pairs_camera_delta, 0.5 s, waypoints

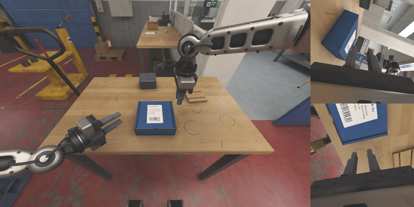R 101 -19 441, 0 71 70, 0 -70 71, 26. L -147 60 408, 63 -41 66, 4 -83 -55, 26. Base. Head 0 45. Camera 466, 0 -71 -71

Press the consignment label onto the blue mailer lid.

done
